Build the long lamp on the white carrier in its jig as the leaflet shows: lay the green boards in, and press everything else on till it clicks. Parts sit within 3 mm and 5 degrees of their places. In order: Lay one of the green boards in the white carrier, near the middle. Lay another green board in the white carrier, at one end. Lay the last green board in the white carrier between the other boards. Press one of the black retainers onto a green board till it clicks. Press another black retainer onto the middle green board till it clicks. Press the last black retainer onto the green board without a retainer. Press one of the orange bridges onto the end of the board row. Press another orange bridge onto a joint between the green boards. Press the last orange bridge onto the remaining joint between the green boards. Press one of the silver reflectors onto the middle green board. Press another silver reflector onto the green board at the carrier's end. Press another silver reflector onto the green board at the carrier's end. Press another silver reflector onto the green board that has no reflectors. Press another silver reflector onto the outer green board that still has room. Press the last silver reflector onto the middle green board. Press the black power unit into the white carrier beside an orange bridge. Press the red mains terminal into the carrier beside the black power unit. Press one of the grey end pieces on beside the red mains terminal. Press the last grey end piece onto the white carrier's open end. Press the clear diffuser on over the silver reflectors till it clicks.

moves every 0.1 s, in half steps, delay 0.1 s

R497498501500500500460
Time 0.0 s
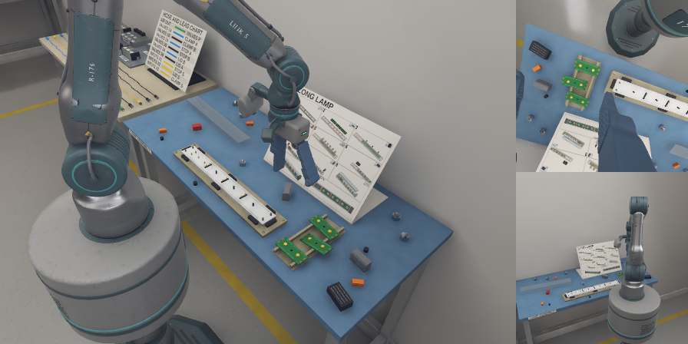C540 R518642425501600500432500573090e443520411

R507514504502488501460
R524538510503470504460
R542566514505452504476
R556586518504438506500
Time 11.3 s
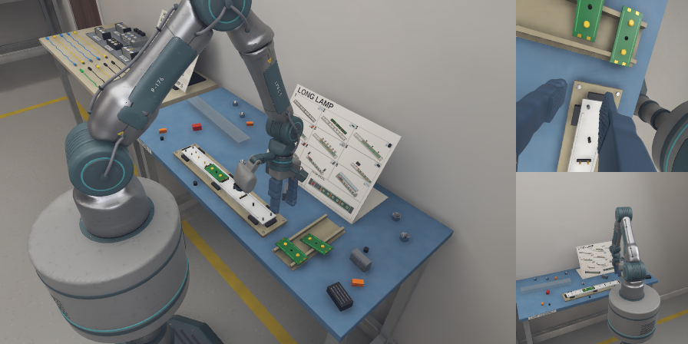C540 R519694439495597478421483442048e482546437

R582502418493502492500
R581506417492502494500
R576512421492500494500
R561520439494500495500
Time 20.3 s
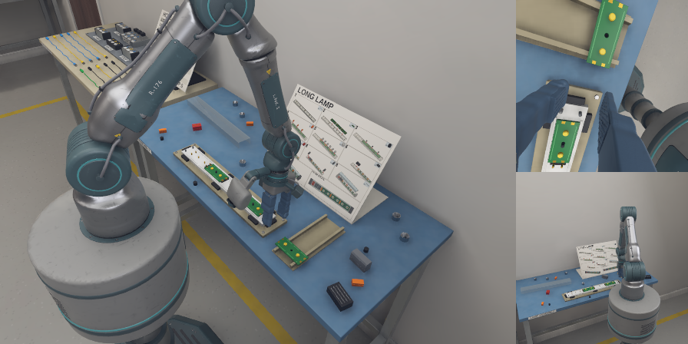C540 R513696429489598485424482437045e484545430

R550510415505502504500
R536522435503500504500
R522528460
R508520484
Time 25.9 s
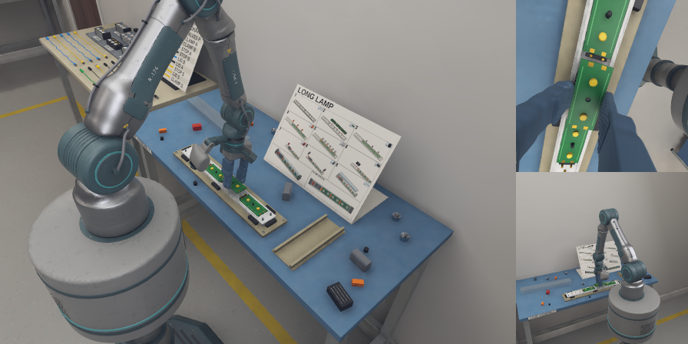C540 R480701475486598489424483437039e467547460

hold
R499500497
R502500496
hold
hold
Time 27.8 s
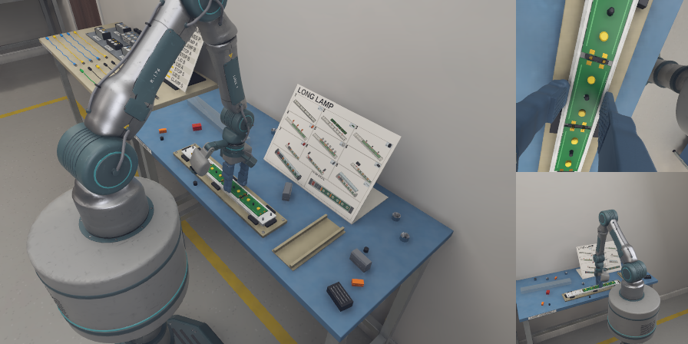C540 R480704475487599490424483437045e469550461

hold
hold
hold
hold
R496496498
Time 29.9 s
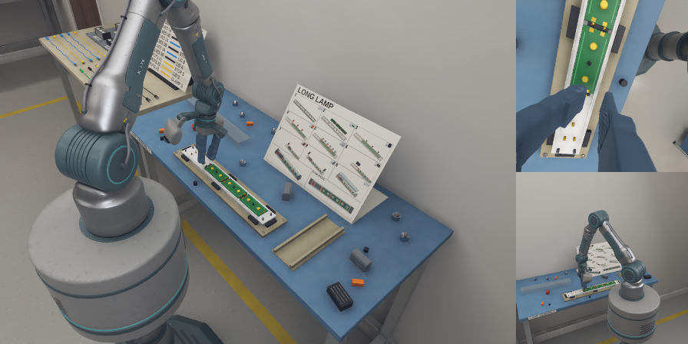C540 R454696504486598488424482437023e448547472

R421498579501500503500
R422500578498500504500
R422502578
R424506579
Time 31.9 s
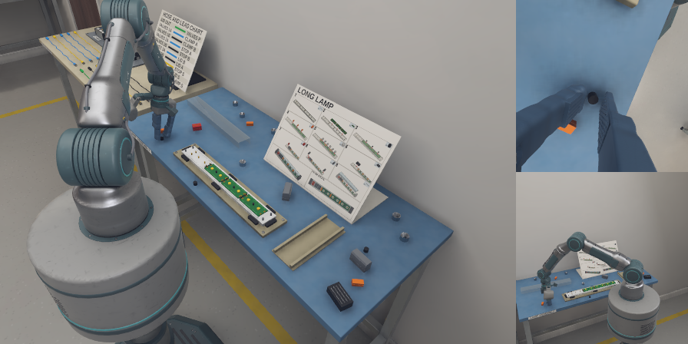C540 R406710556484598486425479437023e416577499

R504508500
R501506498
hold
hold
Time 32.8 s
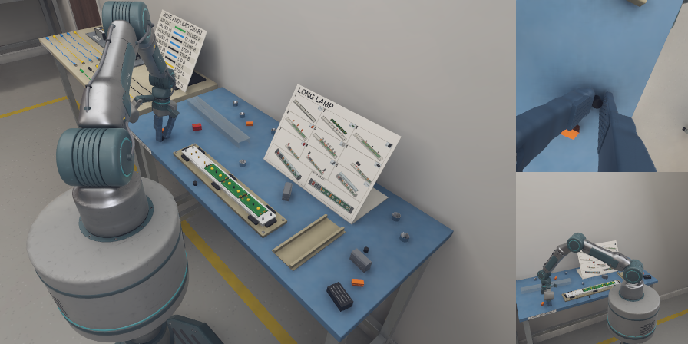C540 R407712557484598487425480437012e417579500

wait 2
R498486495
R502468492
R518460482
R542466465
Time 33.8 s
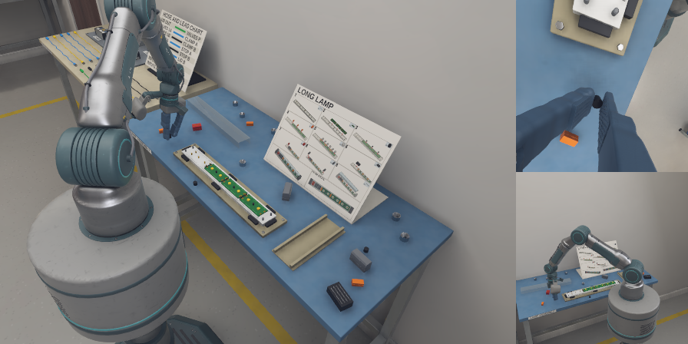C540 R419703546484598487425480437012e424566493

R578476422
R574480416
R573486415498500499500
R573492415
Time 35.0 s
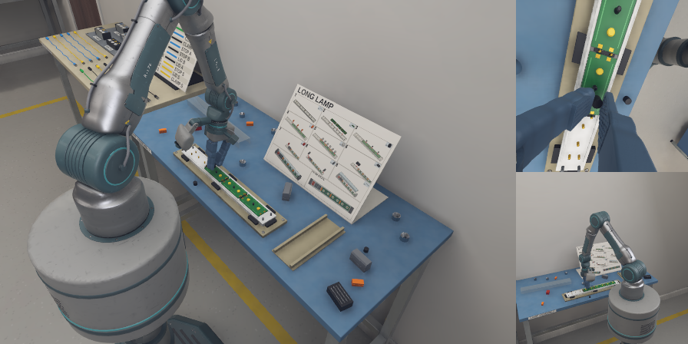C540 R465701498484598487425479438012e456551472

hold
hold
R502504496
R502510496
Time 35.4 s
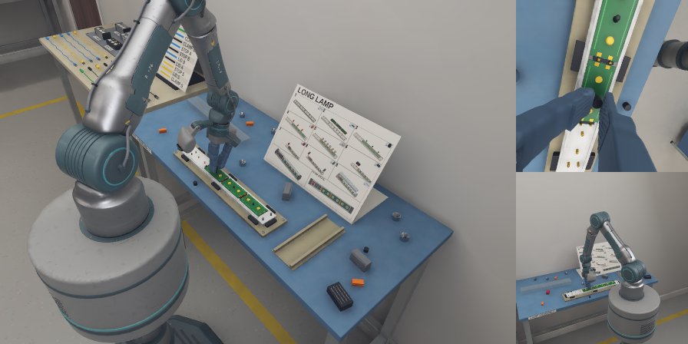C540 R466701497484598487424479438012e456551472

R498508499
R496504503
R499500502
R503500499
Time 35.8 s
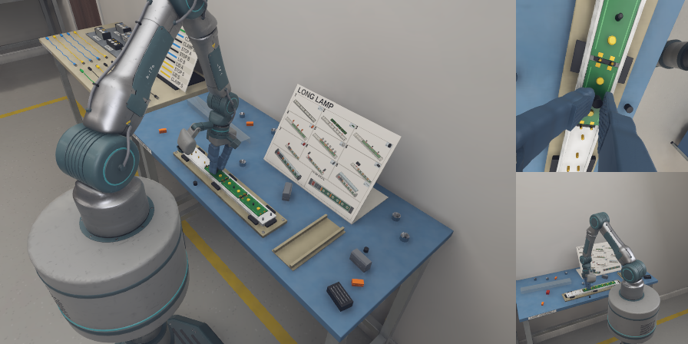C540 R466703497484598486424479438012e457553473

R500500496
R496498494
R497500496
R499502497
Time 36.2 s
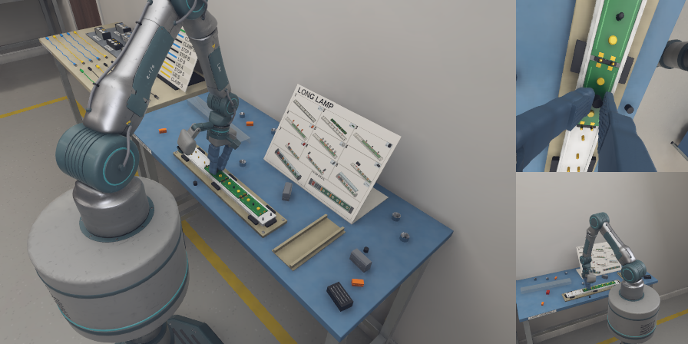C540 R466704497484598487424479438012e457553473

hold
hold
hold
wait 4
R499498497500500500510
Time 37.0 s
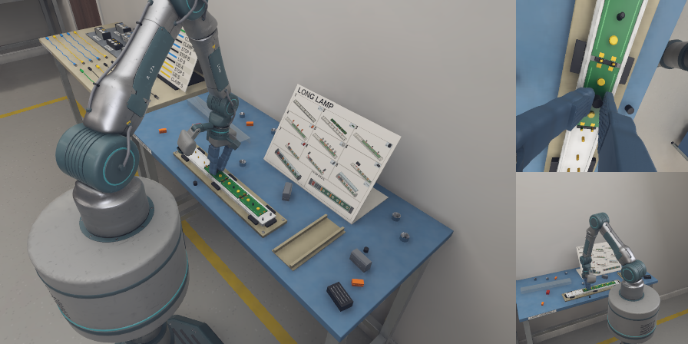C540 R466704497484598487424479438012e457553474

hold
hold
hold
R499492497
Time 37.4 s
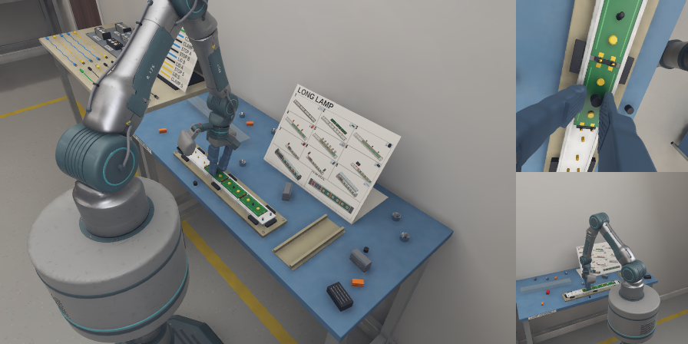C540 R466704497484598486424479438022e457553474

R500484496
R498480495
R500480496
R504486500
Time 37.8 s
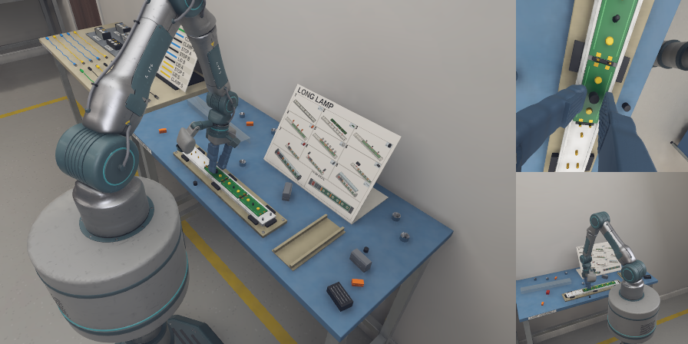C540 R466701496484598487424479438022e456551472

R513494506
R512504508
R507516504
R502518501
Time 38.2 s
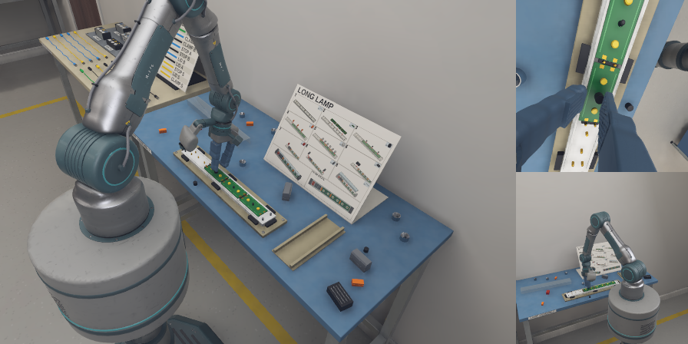C540 R468701498484598486425479438022e457551472

R499514497
R499504497
R499488497
R499480497
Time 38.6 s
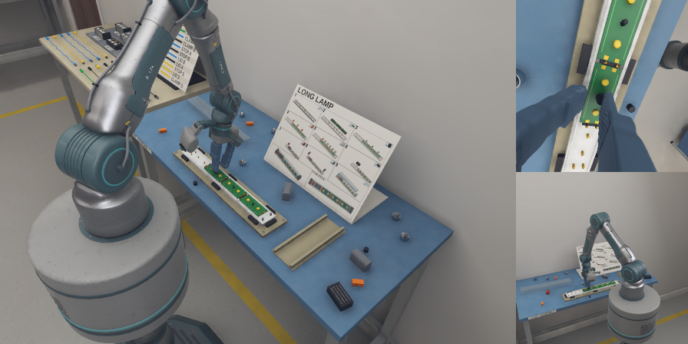C540 R468702498484598486425479438022e458553473

R497482496
hold
hold
hold
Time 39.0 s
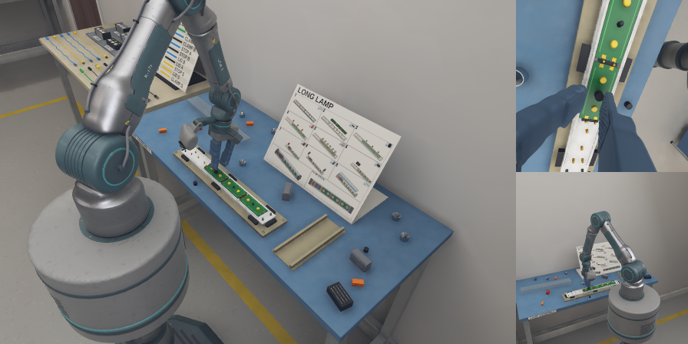C540 R468699498484598486424479438022e456550471

R500466496
R500432496
R499420497
R499428497
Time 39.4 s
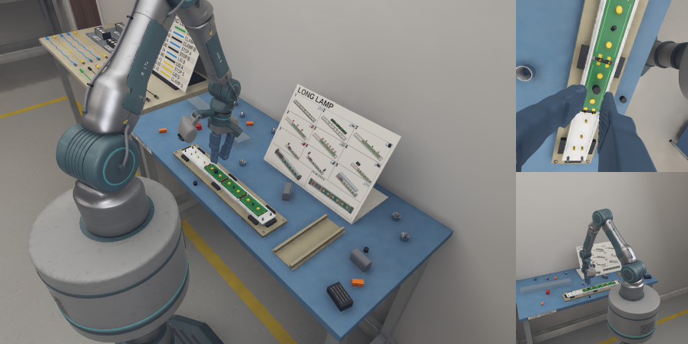C540 R468690498484598487424479438022e454546467

R501432498
R501436498
R499458497
hold
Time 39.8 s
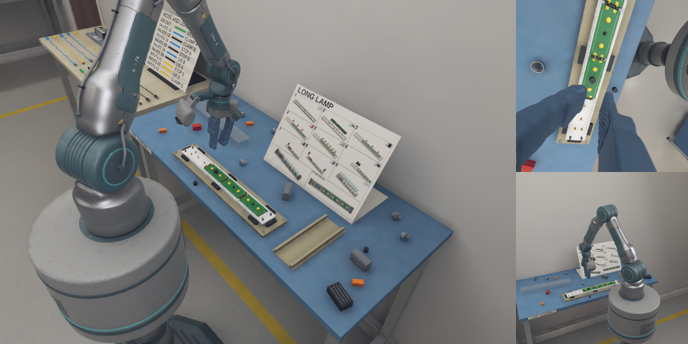C540 R468676498484598487424480438022e449537459

hold
hold
B501499500
B507494500
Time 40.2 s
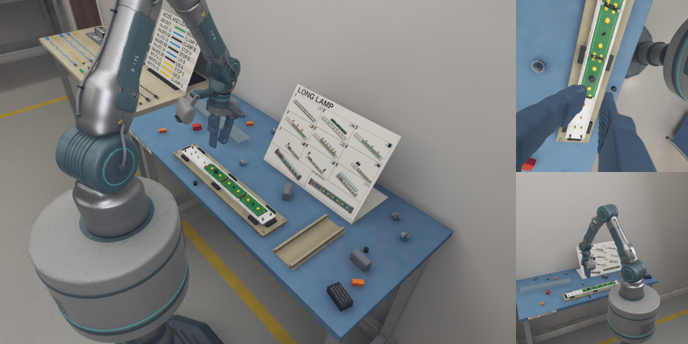C540 R468676498484598486424479438022e449537458

B517484500
R505498498 B525477500
B525477500
B518484500
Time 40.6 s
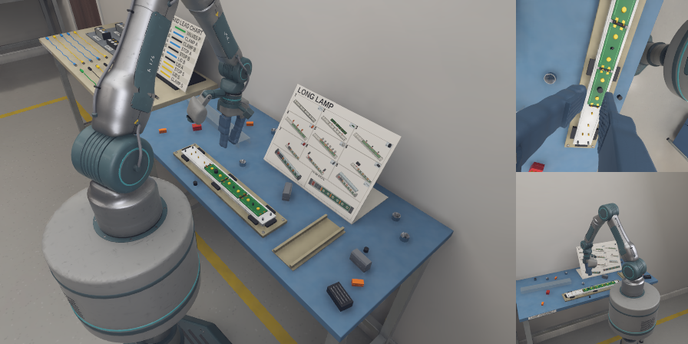C540 R479676498484598486424479438022e458537458

hold
hold
hold
hold
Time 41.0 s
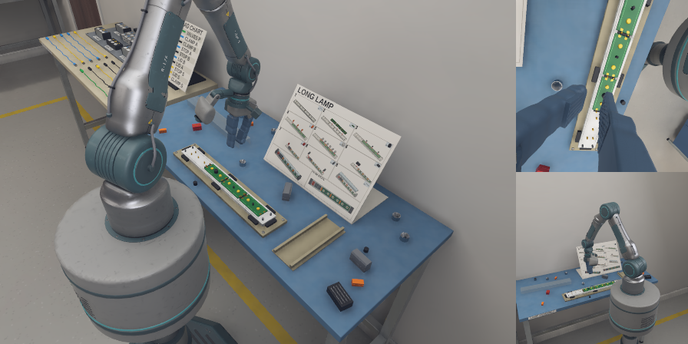C540 R482676498484598487424479438022e463536458

hold
hold
hold
hold
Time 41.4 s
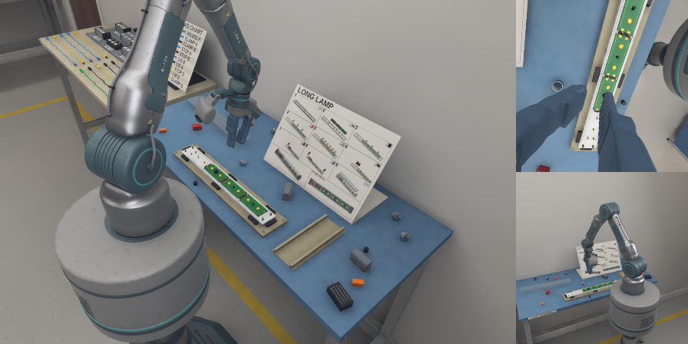C540 R483676498484598486425479438022e463536458

R499504497e503510504
R501518498e503522504
R501534498e503538504
R499544497e505546504
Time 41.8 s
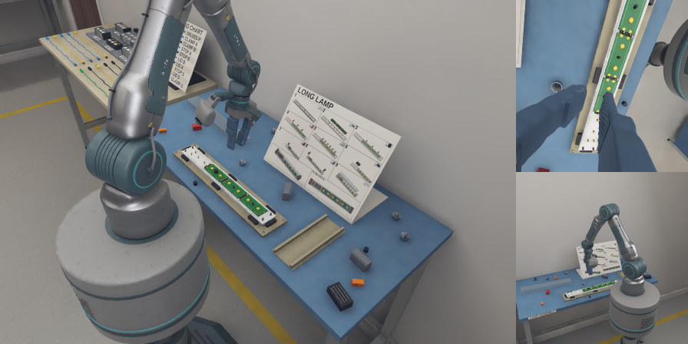C540 R483679498484598486424479438022e464538458

R499550497e505550507
R499546497e504548506
R499542497e503546504
R499538497e502542501
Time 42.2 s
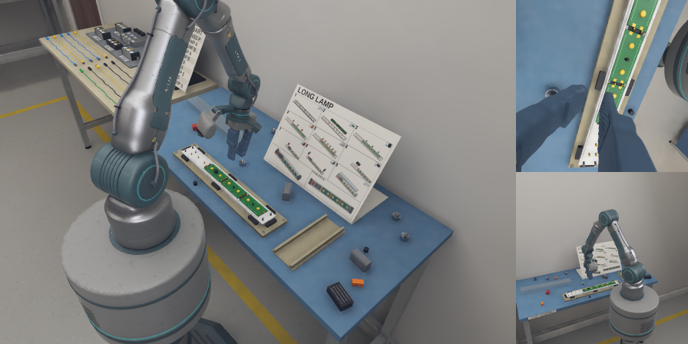C540 R483690498484598486425479438022e464548459

R499536497e502542501
R499536497e502542501
R501530498e499540497
R501518498e498530495
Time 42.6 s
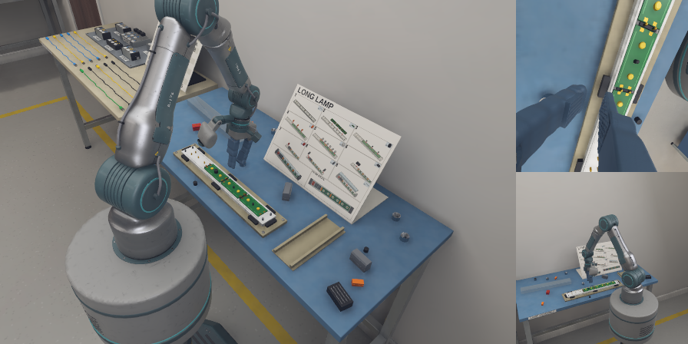C540 R483699498484598486425479438022e464557459

hold
hold
hold
hold
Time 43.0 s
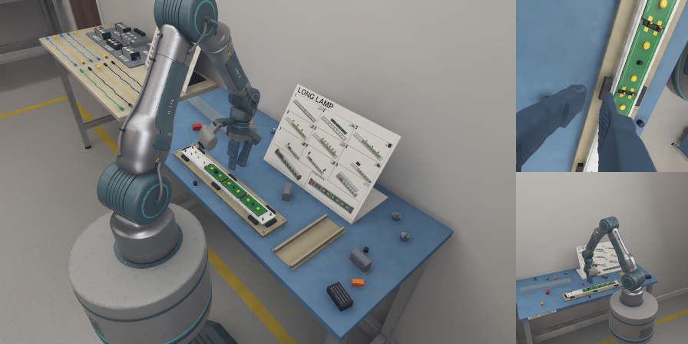C540 R483700498484598487424479438022e463561458

hold
R482490496500480500500
R464482491500458500500
R448476488500438500500
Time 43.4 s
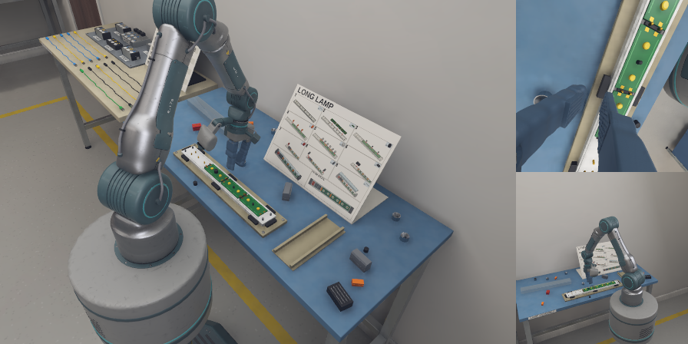C540 R480699498485598485431479430022e462560458

R441476484500426500500
R437480483500420500500
R436488480499420502500
R439506475499422502500
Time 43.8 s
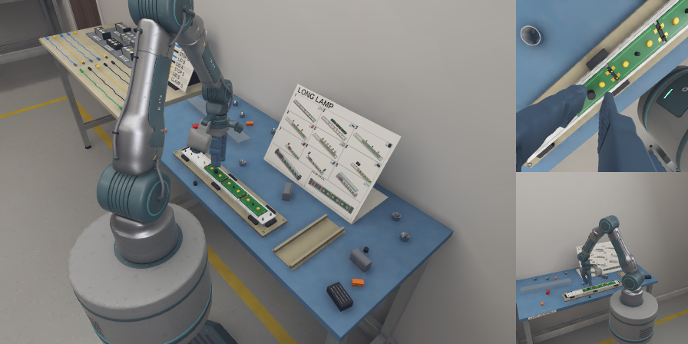C540 R467695495496598480479479404022e452556455

R444522473499422502500
R450534471499420502500
R456540472502424501500
R469538481502436501500
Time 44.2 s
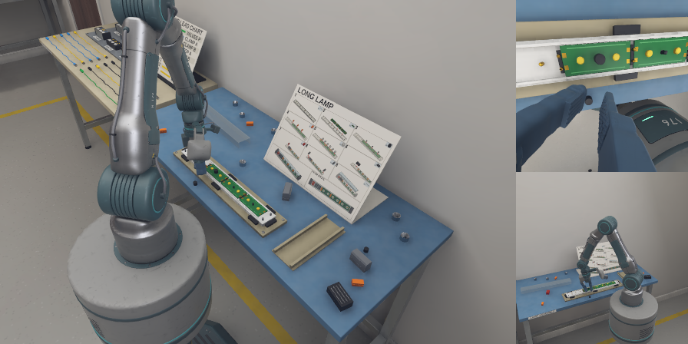C540 R455701490508598480538479410022e442554456

R482532491500452500500
R493518496500476500500
hold
R500498496502500501500
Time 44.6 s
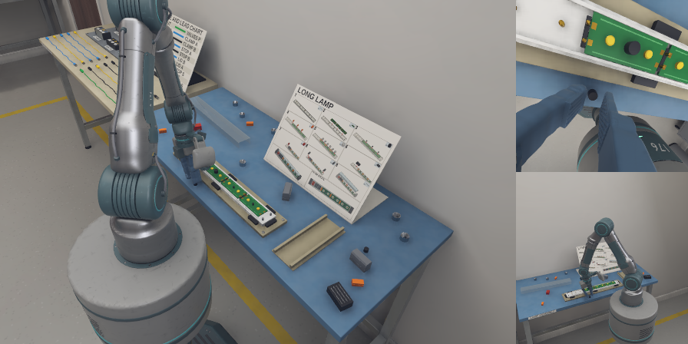C540 R452707488514598484562479425022e438557460

R499498497
hold
hold
hold
R501498498
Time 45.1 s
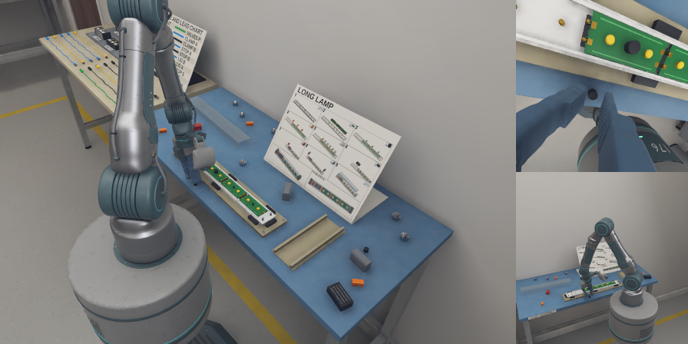C540 R452707488513598484563479425022e438556460

R503498499
hold
hold
hold
R499512497
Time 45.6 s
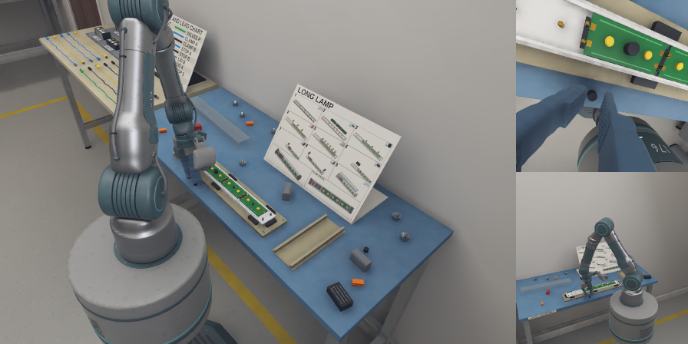C540 R452707488513598484562479425022e439557460

R499524497
R498522499
R497512501
R497506501500500500500
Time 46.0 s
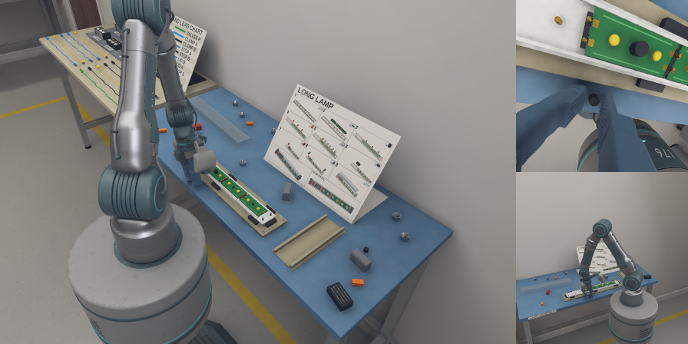C540 R452711488513598484562479425022e439559464

R499504497
hold
R502502496
hold
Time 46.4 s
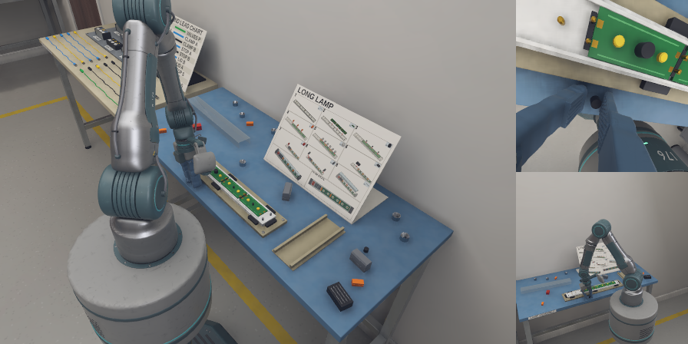C540 R452712489513598484562480425022e439560465

R502502496498500499488
hold
hold
R500500496500500500500
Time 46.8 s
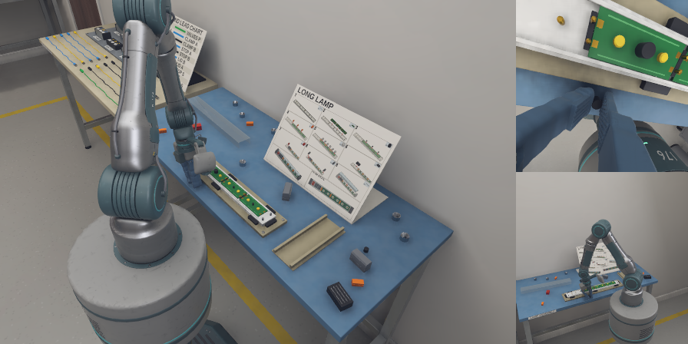C540 R452712489513598484562479425013e439560465

hold
R499500497500500500497
hold
hold
R500490496
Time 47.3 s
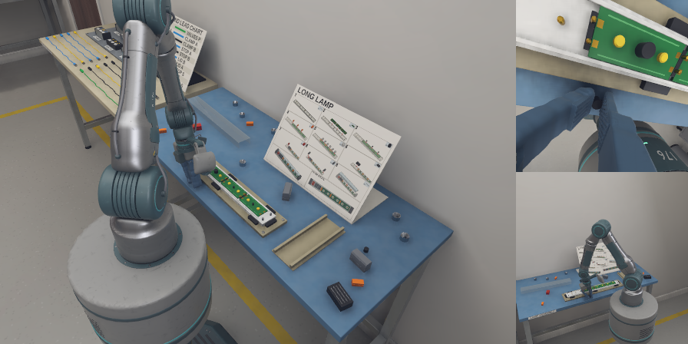C540 R452712489513598484562479425012e439560465

R500478496
R501466498
R502458496500504500500
R512460493500518500500
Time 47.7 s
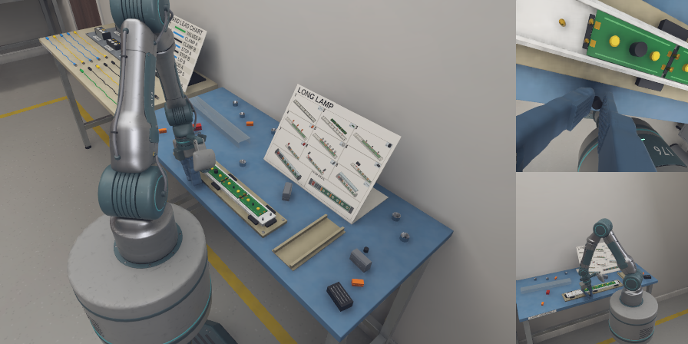C540 R452708489513598484563479425012e438557462

R527466486500534500500
R542476483500556500500
R551482478500572500500
R557484474500580500500
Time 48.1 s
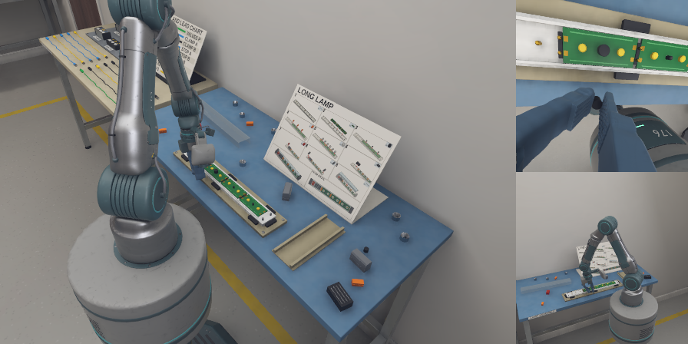C540 R457701486509598481541479411012e442554455

R559486475500582500500
R559488475498582499500
R556492476498580499500
R558496477499580497500
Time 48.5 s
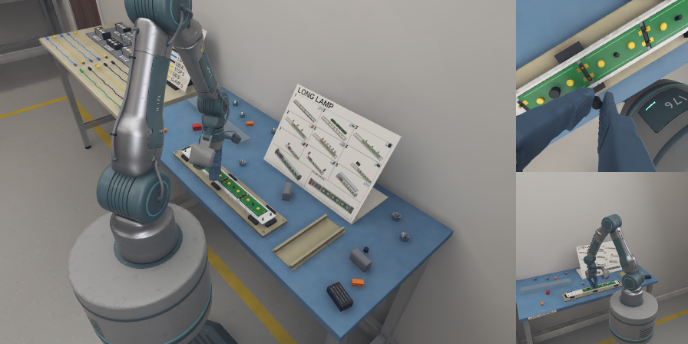C540 R470698481495598480482479404012e453553451

R555500478499578497500
R539510484500566500500
R522520491500548500500
R509516495501524498500
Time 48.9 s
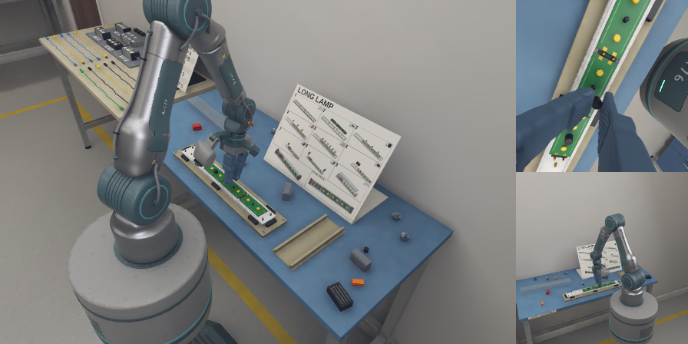C540 R481699477485598485432479430012e462554448

R501504498501506498500
hold
hold
R499504497
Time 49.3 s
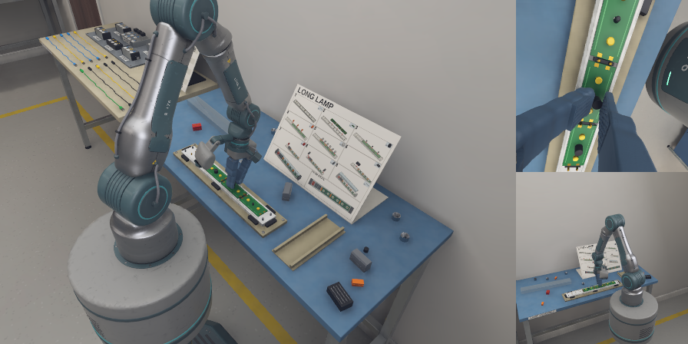C540 R482701477484598487425479438012e464556448

R500508496
R496506498
R495502502
R498500504
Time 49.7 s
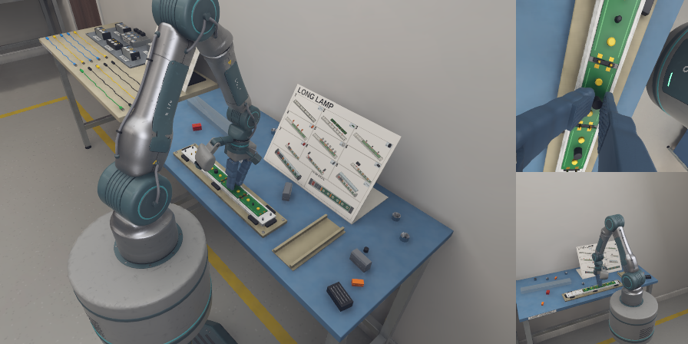C540 R482703477484598487425479437012e465556449

R504500500
R502500496
R496500494
R496502494
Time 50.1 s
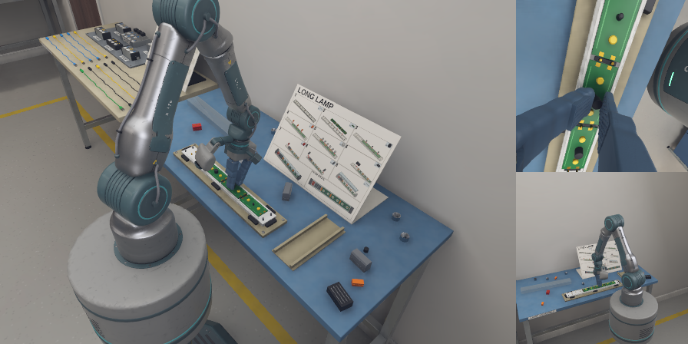C540 R482703477484598487425479437012e465556449

R499504497
hold
hold
R498500499
R498496499
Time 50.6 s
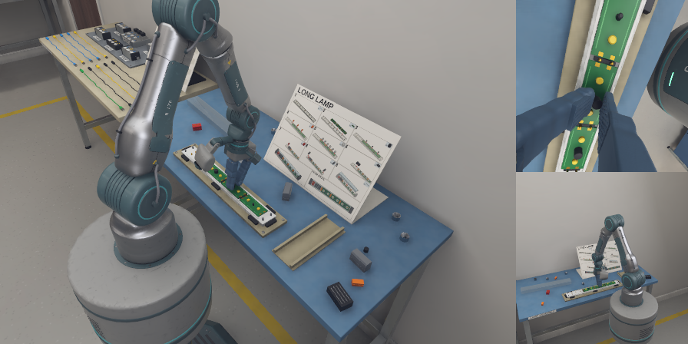C540 R482703477484598487425479437012e465556449

R501496498
R504498497
R501500498
R496500500
